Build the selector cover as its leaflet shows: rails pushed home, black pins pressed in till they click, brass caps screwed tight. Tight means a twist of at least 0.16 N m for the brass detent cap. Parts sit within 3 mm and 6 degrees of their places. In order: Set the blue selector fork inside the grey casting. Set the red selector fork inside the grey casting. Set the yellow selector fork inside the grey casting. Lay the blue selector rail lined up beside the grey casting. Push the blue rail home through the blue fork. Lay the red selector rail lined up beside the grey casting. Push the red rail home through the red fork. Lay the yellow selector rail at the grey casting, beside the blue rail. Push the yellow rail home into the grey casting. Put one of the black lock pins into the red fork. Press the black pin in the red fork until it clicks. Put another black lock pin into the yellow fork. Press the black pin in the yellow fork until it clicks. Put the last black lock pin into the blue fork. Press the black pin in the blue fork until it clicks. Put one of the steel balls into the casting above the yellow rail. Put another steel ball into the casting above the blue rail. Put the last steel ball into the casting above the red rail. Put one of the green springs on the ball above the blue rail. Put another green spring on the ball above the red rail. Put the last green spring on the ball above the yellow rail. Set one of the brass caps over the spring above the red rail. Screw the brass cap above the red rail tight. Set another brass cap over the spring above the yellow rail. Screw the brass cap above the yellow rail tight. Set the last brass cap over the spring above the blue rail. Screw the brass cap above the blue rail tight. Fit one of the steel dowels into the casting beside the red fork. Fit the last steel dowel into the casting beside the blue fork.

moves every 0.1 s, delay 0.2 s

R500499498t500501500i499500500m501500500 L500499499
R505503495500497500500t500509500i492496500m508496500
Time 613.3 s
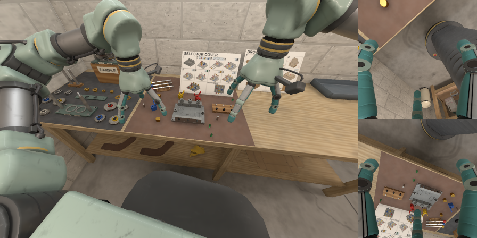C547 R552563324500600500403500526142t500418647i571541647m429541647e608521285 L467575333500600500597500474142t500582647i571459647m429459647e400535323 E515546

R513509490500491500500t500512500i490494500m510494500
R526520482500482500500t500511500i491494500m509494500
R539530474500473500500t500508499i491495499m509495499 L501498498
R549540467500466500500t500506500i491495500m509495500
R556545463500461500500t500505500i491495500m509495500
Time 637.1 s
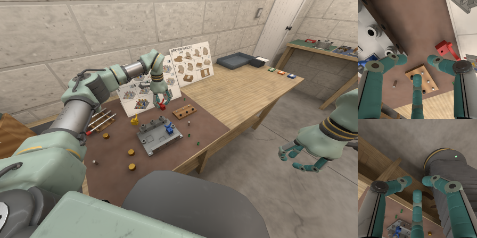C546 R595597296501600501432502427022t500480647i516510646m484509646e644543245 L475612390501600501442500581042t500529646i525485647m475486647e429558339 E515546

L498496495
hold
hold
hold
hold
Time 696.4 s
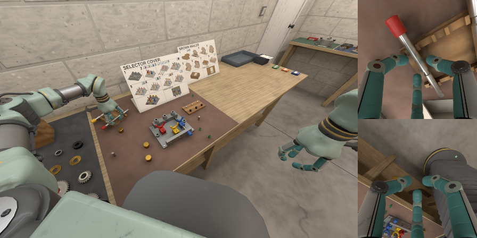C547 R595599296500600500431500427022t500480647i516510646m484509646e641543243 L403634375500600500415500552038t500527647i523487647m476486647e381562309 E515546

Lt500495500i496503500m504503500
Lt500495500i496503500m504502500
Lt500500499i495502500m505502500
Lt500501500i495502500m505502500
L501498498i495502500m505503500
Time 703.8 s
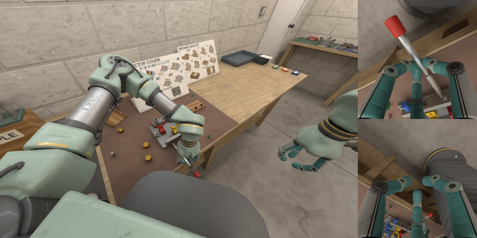C547 R595599296500600500431500427022t500480647i516510646m484509646e641543243 L509632311500600500418500442005t500519646i505496645m495496645e451545339 E515546

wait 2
L498498500
L497498501
L495499502
L494499504
L494499505
L494498505
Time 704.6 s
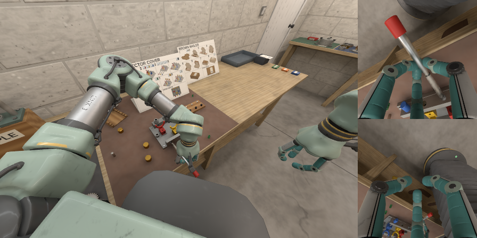C547 R595599296500600500431500427022t500480647i516510646m484509646e641543243 L509632311500600500418500442005t500519646i505496645m495496645e450546339 E515546

L494498505
L494498506
L494498506
L495498506
L495498505
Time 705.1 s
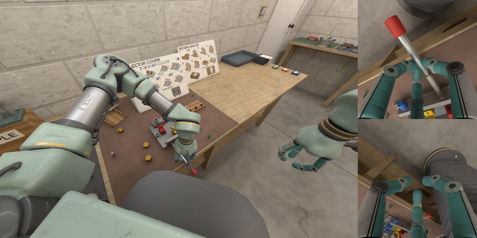C547 R595599296500600500431500427022t500480647i516510646m484509646e641543243 L507633314500600500418500442005t500519646i505496645m495496645e447545339 E515546

L495498505
L494498505
L494498506
L494498506
L495498506
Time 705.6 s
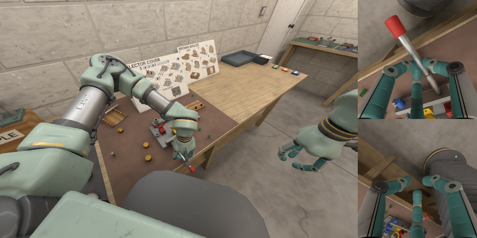C547 R595599296500600500431500427022t500480647i516510646m484509646e641543243 L505633316500600500418500442005t500519646i505496645m495496645e445545339 E515546

L495498505
L495498505
L494498505
L494498505
L494498505
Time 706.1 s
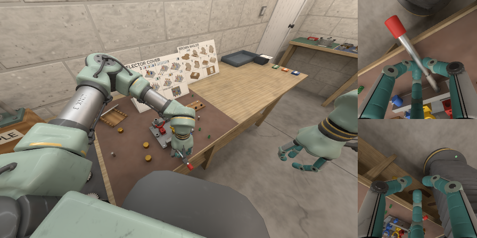C547 R595599296500600500431500427022t500480647i516510646m484509646e641543243 L503632319500600500418500442005t500519646i505496645m495496645e442544339 E515546

L495498505
L495499506
L495499506
L494498506
L494498505
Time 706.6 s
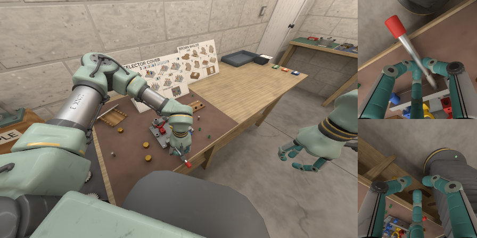C547 R595599296500600500431500427022t500480647i516510646m484509646e641543242 L502632321500600500418500442005t500519646i505496645m495496645e440544339 E515546

L494498505
L495498505
L495498505
L495498505
L494498505
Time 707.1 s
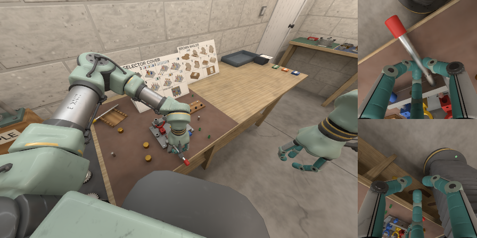C547 R595599296500600500431500427022t500480647i516510646m484509646e641543242 L500633324500600500418500442005t500519646i505496645m495496645e437544338 E515546

L494498506
L495498505
hold
L498498501
hold
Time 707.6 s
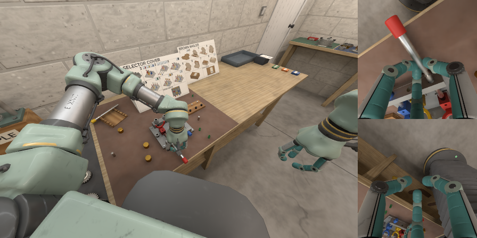C547 R595599296500600500431500427022t500480647i516510646m484509646e641543242 L498633326500600500418500442005t500519646i505496645m495496645e435543338 E515546

hold
L499499499
Lt500471482i470519470m530519470
Lt500486493i489508489m511508489
Lt500501499i511495500m489495500
Lt500505500i516492501m484492501
Lt500506501i516493503
Li510495502m490495502
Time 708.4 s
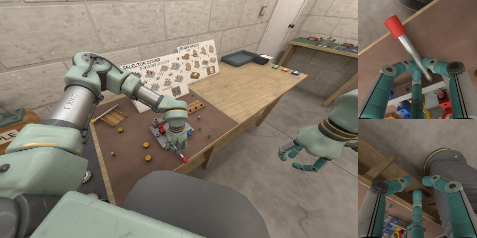C547 R595599296500600500431500427022t500480647i516510646m484509646e641543242 L498633327500600500418500442008t500520646i506494644m494494644e435543338 E515546

Lt500501501m496498501
Lt500501500i502499500m497499501
L499492500500497500500m498499500
L499482499500491500500
L501474496500477500500
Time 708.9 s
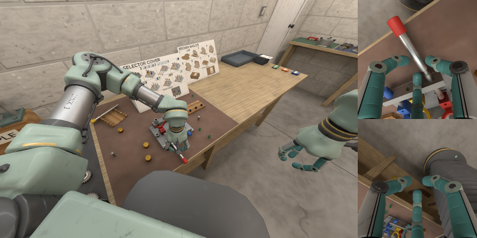C547 R595599296500600500431500427022t500480647i516510646m484509646e641543243 L498632327500600500418500442033t500525647i522487647m479488646e435543338 E515546

L504473490500462500500
L509479482500450500500
L514486475500444500500
L517492469500442500500
L519495467500441500500
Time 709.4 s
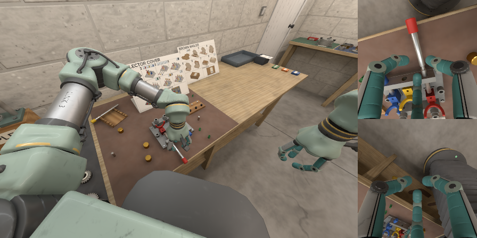C547 R595599296500600500431500427022t500480647i516510646m484509646e641543243 L499625325500600500443500418036t500526647i522487647m477487646e434540338 E515546

L519498467500441500500
L518500469500441499500
L513504476500447499500
L507509484500456499500
L503509492500470500500
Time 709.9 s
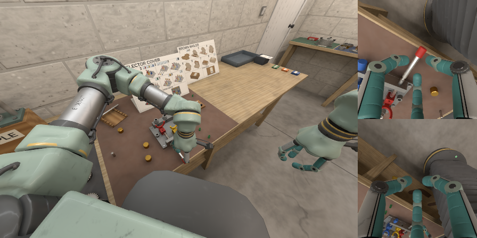C547 R595599296500600500431500427022t500480647i516510646m484509646e641543243 L506623312500600500520500402036t500526647i522487647m477487646e444546339 E515546

L500506497
hold
hold
hold
L498506498
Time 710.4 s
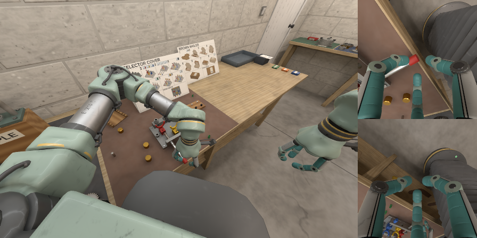C547 R595599296500600500431500427022t500480647i516510646m484509646e641543243 L509626309500600500557500418036t500526647i522487647m477487646e447553340 E515546

L498513498
L498518498
L499519499
L499518499
L499516499
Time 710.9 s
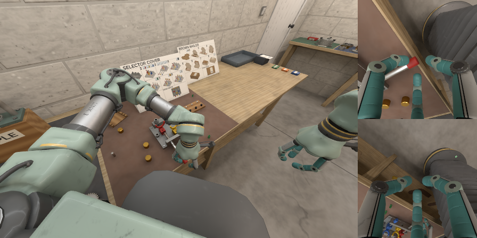C547 R595599296500600500431500427022t500480647i516510646m484509646e641543243 L508630308500600500558500418036t500526647i522487647m477487646e448555340 E515546

L499511499
hold
hold
Lt500495500i496502500m503502500
Lm504502500
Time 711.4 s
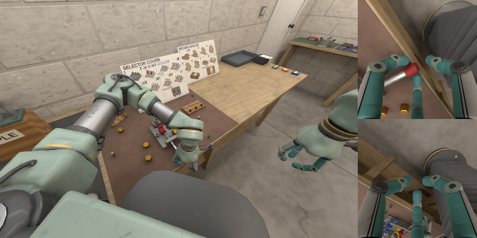C547 R595599296500600500431500427022t500480647i516510646m484509646e641543243 L508635308500600500558500418036t500526647i522487647m477487646e448559340 E515546

L498499499t500495500i496503500m504502500
Lt500495500i496503500m504502500
Lt500495500i496503500m504502500
Lt500495500i495502500m504503500
Lt500495500i499500500m500501500
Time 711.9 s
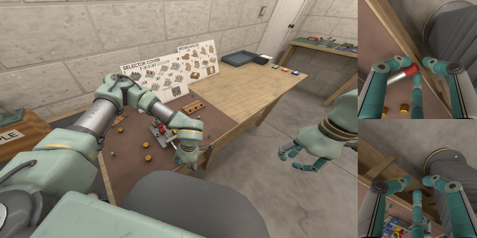C547 R595599296500600500431500427022t500480647i516510646m484509646e641543243 L508635308500600500558500418024t500519647i517490647m482489646e448559340 E515546

Lt500495500m499500500
Lt500495500
Lt500495500
Lt500495500
Lt500494500
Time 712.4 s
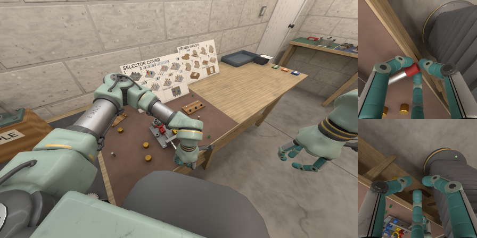C547 R595599296500600500431500427022t500480647i516510646m484509646e641543243 L508635308500600500558500418018t500511647i516491647m482490647e448559340 E515546

Lt500498499i496502499m504501499
Lt500496497i491505496m508504497
Lt500494495i487507493m513507494
Lt500493495i487507493m513507493
hold
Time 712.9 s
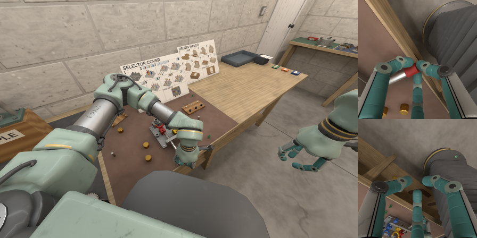C547 R595599296500600500431500427022t500480647i516510646m484509646e641543243 L508635308500600500558500418013t500506646i515492647m483491647e448559340 E515546

Li488505494m512505494
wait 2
L500496499
L500493500
L499491500
L497491502
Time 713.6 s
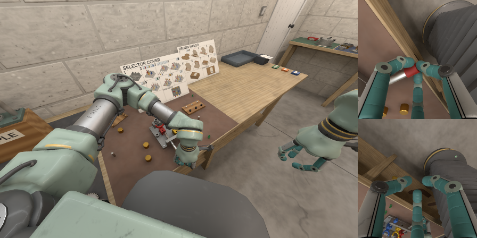C547 R595599296500600500431500427022t500480647i516510646m484509646e641543243 L508635308500600500558500418011t500506645i514493646m484492646e448559340 E515546

L494493505
L492496510
L490497513
L488498514
L487498515
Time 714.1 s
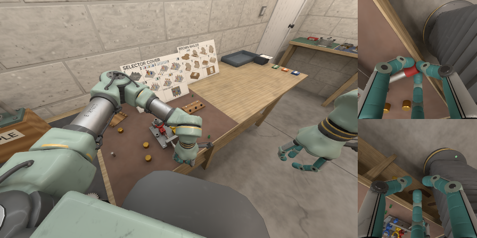C547 R595599296500600500431500427022t500480647i516510646m484509646e641543243 L507633310500600500558500418010t500506645i514493646m484492646e446557340 E515546

L487499516t500495498
L487499517
L487498517
L487498516
L488498514
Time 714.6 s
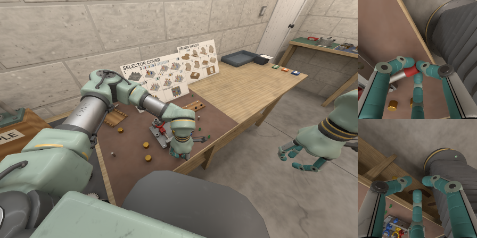C547 R595599296500600500431500427022t500480647i516510646m484509646e641543243 L502633317500600500558500418010t500506645i514493646m483492646e439556339 E515546

L490498512
L491498510
L492499509
L492499508
L492499509i487504494m513504494
